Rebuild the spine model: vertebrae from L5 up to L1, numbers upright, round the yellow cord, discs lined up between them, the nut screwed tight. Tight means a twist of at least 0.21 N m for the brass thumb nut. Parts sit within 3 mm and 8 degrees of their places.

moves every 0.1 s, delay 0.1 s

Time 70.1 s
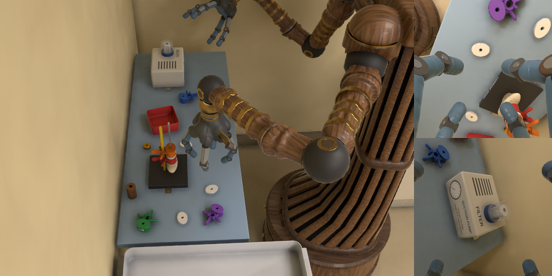C545 R493783698430550449434484574195t500390679i609500679m500609679r391500679e619813710 L500791517499600500478500403077t500547679i548500679m500450679r450500679e569709439

L505518497t500499500i499500500m500501500r501500500
Re498499501 L502532499t500496499i495500499m500506499r505500499e496517502
L500543501t500499500i499500500m500502500r501500500
L500547501t500499499i497500499m500503499r503500499
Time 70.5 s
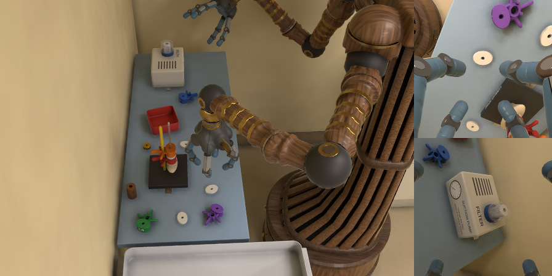C545 R493783698430550449434484574195t500390679i609500679m500609679r391500679e619813710 L502799516500600500478500403069t500543679i544500679m500454679r455500679e571713438

L502540501t500502501i501500501m500500501r500500501
L502529500
L502516501
hold
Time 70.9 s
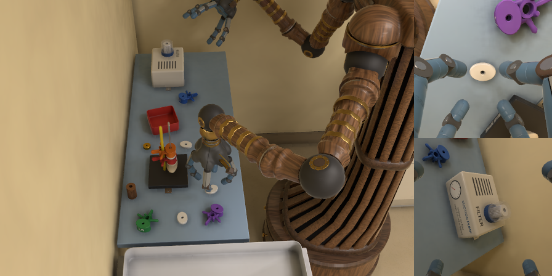C545 R492783698430550449434484574195t500390679i609500679m500609679r391500679e619813710 L502817515500600500478500403067t500544679i543500679m500456679r456500679e570725440

hold
hold
L501504500t500497500i497500500m500502500r503500500e496499502
L501509500t500496499i495500498m500506498r505500498e497504502
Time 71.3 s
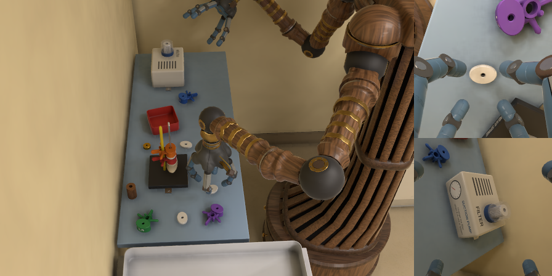C545 R493783698430550449434484574195t500390679i609500679m500609679r391500679e619813710 L502819516500600500478500403068t500544679i544500679m500456679r456500679e570725440

L501511500t500497500i497500500m500503500r503500500e498507502
L501511500t500498499i497500499m500503499r502500499
L501512501500501500500t500496498i494500498m500506498r506500498
L501512501t500496500i496500500m500503500r504500500
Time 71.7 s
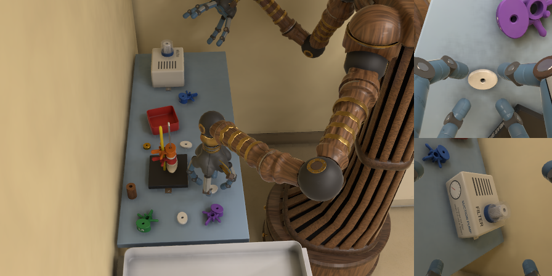C545 R493783698430550449434484574195t500390679i609500679m500609679r391500679e619813710 L502824516500600500478500403060t500540679i540500679m500460679r460500679e569727440

L501511500t500499500i498500500m500502500r502500500
L501510500t500497499i495500498m500505498r505500498
Lt500501500i501500500m500499500r499500500
L501502501t500498500i497500500m500503500r502500500
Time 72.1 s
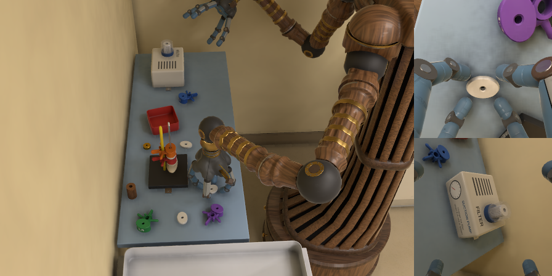C545 R493783698430550449434484574195t500390679i609500679m500609679r391500679e619813710 L502829516500600500477500403052t500536677i535500677m500465677r464500677e569731441

Lt500496500i494500499m500506499r506500499
Lt500495499i493500498m500507498r507500498
Lt500496499i494500498m500506498r507500498
Lt500496500i496500499m500504499
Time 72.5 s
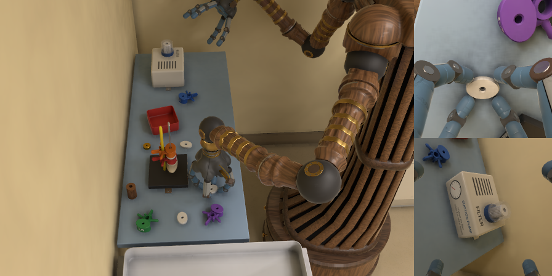C545 R493783698430550449434484574195t500390679i609500679m500609679r391500679e619813710 L502829516500600499477499403042t500533677i530500676m500470676r469500676e569731441

Lt500497499i497500499r503500499
Lt500498500i497500499m500503499r503500499
Lt500498500i496500499m500503499
Lr503500499
L501499500500500500500m500503499
Lt500498500r504500499
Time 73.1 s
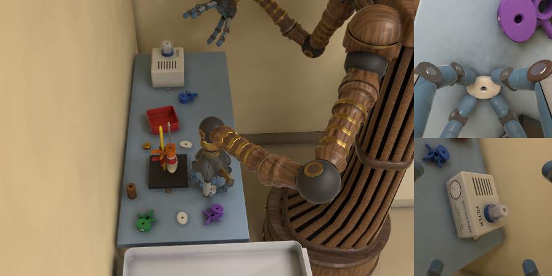C545 R493783698430550449434484574195t500390679i609500679m500609679r391500679e619813710 L502829516500600499477499403036t500529676i527500676m500473676r472500675e569731441

Li496500499
Lm500504499
L501500501t500498499
L501497501
L501489501
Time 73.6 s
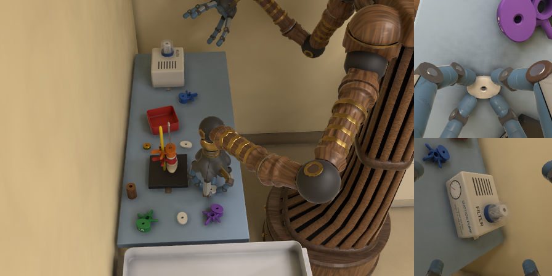C545 R493783698430550449434484574195t500390679i609500679m500609679r391500679e619813710 L502829516500600499477499403035t500528677i527500676m500474676r473500676e569731441

L501478500
L501467500i496499498
L500458501500498502500
L498452503499492507500e505475495
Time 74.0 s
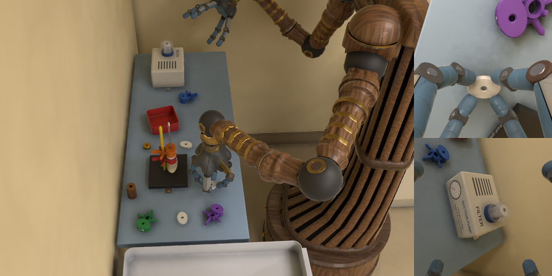C545 R493783698430550449434484574195t500390679i609500679m500609679r391500679e619813710 L502820516499600499477499403035t500528677i527500676m500474676r473500676e569726440

L496449505499486513500i496500498e508475495
L493451507499482517500
L489453510501478519500
L483452512504475517500
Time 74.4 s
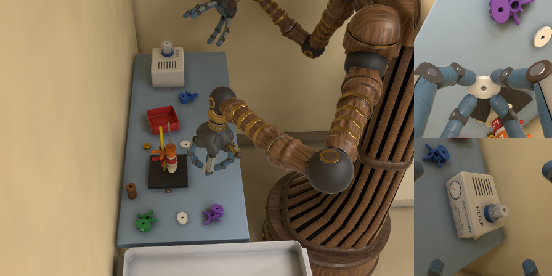C545 R493783698430550449434484574195t500390679i609500679m500609679r391500679e619813710 L499799517482598496496495400035t500528677i526500676m500474676r472500676e573716437

L478452514507474512500
Re499499501 L473453516509474504500e474489512
L470455517510474495500m501503498r504499498e462484520
L468460519510475487500e453483527
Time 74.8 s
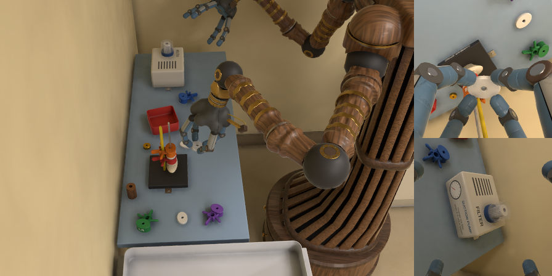C545 R493783698430550449434484574195t500390679i609500679m500609679r391500679e619813710 L489778523467594494535506406035t500528677i526500676m500474676r472500676e568712440

L467466520508477483500e449484533
L465474521505479482500r504500499e448485538
L467484520503483485500m500503499e453490539
L474495516501490491500e467495530
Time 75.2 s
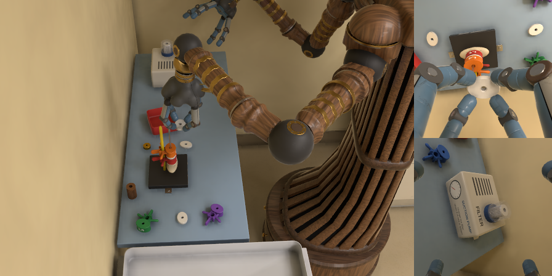C545 R492783698430550449434484574195t500390679i609500679m500609679r391500679e619813709 L475763531492600498567504426035t500528677i527500676m500474676r473500676e547705453

L484503511500496497500
L493502505i496499498
hold
hold
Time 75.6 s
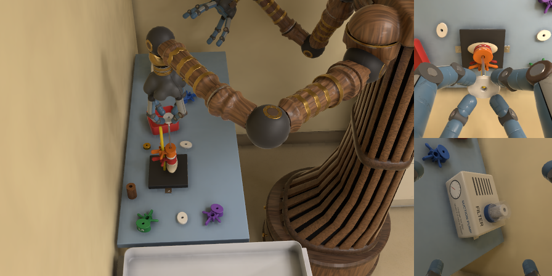C545 R492783698430550449434484574195t500390679i609500679m500609679r391500679e619813710 L466762537501600499574498433035t500528677i527500676m500473676r473500676e538704462

hold
L501505501
L501510501499499501500
L501511500
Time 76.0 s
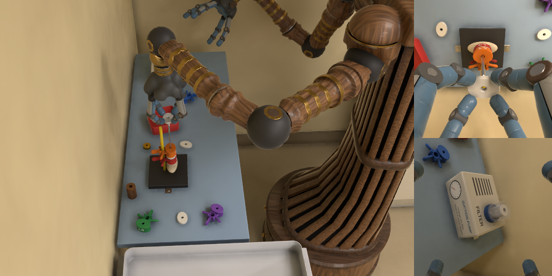C545 R493783698430550449434484574195t500390679i609500679m500609679r391500679e619813710 L466763537501600499574499433035t500528677i527500676m500473676r473500676e538704462

L502511500499500500500
L502516500
L501521500e499510500
Re499499501 L501526500e499513501
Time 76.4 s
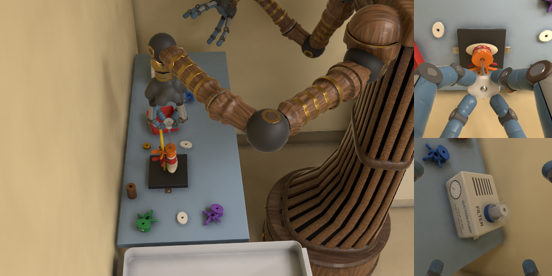C545 R493783698430550449434484574195t500390679i609500679m500609679r391500679e619813710 L467770537500600498575498433035t500528677i527500676m500473676r473500676e537708462

L501530500e498517501
L501532500e500519500
L501529501e500517500
Re499499500 L502529500e499517502
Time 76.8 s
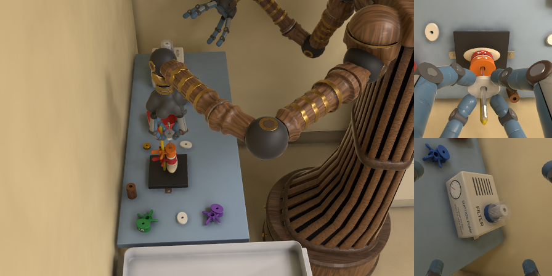C545 R493783698430550449434484574195t500390679i609500679m500609679r391500679e619813710 L466783537500600498575498433035t500528677i527500676m500473676r473500676e537714462

L502525500e499514502
L501519500r505499498
L501513500i497500499m500502499r504500498
L501505500t500499500i499500500m500501500r501500500
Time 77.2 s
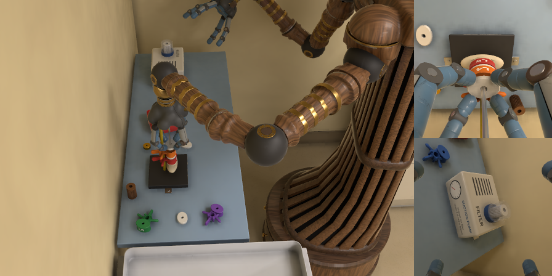C545 R493783698430550449434484574195t500390679i609500679m500609679r391500679e619813709 L466794537501600498575498433035t500528677i527500676m500473676r473500676e537720462

Lt500501500i501500500m500499500r499500500
Lt500502500i501500500m500499500r498500500
Lt500502500i502500500m500498500r498500500
Lt500503500i503500500m500497500r497500500
Lt500504500i504500500m500495500r496500500
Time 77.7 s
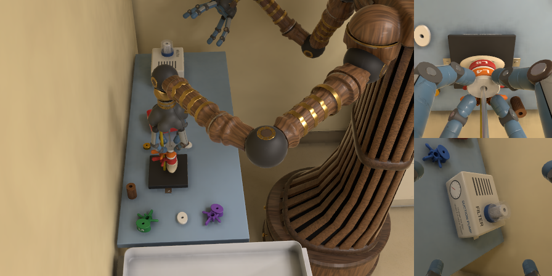C545 R493783698430550449434484574195t500390679i609500679m500609679r391500679e619813710 L466796537500600498575498433038t500530677i528500676m500472676r471500677e538721462

Lt500505501i506500501m500494501r494500501
Lt500505502i506500502m500494502r494500502
Li505500502m500495502
Lt500502501i504500501r497500501
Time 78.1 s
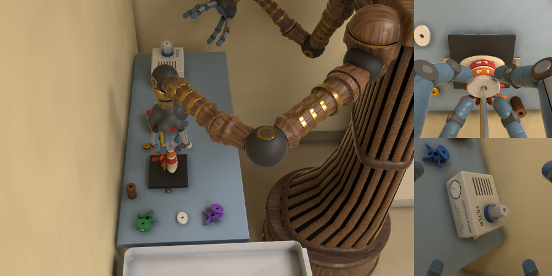C545 R493783698430550449434484574195t500390679i609500679m500609679r391500679e619813710 L466796537500600498575498433050t500535678i534500677m500466677r465500678e538721462

Lm500498501
Lt500501500
hold
Lm500499500
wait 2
L501487501
L501473501
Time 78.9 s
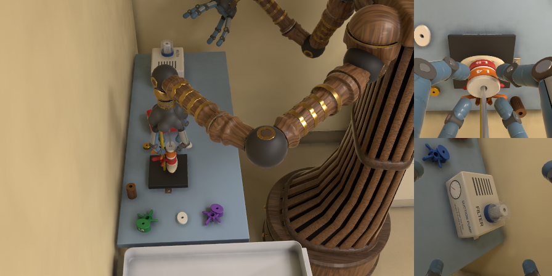C545 R493783698430550449434484574195t500390679i609500679m500609679r391500679e619813710 L467795537500600498575498433056t500538679i538500678m500462679r462500679e538721462

L501462500e497480502
L501455499e497476501
L501450499500500501500e499474501
L501449497500501502500e502474499
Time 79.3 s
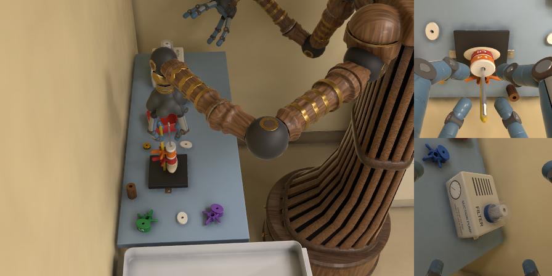C545 R493783698430550449434484574195t500390679i609500679m500609679r391500679e619813709 L466778537500600498575499433056t500538679i538500678m500462679r462500679e538713461

L497451485500503510500e515477487
L493460471500506518500t500501500i501500500r499500500e530486474
L490485457498507523500e542502465
L488512449496507525500e548517464
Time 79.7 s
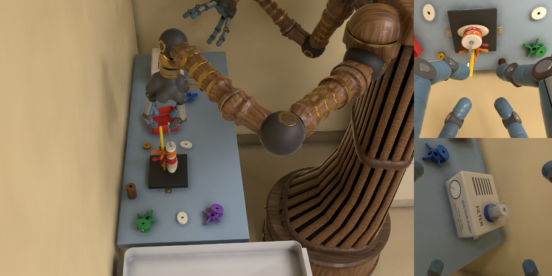C545 R493783698430550449434485574195t500390679i609500679m500609679r391500679e619813709 L463759528480598498569512429056t500538679i538500678m500462679r462500679e545703455

L487529450495508522500
L487536455494508517500
L487541458494507509500e526527486
Re500498497 L487544460496507502500e516522492
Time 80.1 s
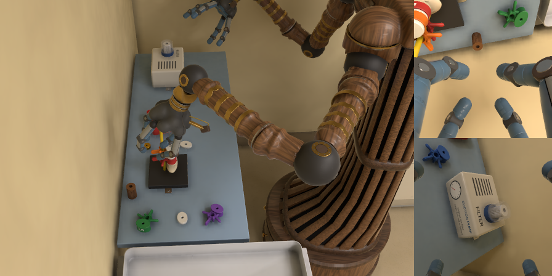C545 R493783698430550449434484574195t500390679i609500679m500609679r391500679e619814710 L456772506453588494555524420057t500539679i539500678m500462679r461500679e565713441

L487545461498507494500
L487546462501508487500
L488545465503508483500
L489542469505508481500m500499500r499500500
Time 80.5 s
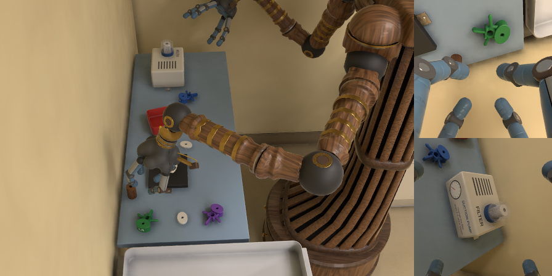C545 R493783698430550449434484574195t500390679i609500679m500609679r391500679e619813709 L450792489465594499547517413057t500539679i539500678m500462679r461500679e568721440

L489541471506507482500
L490542473505506484500e467517523
L494535479503504489500e475513519
L497525486501502496500e485512512
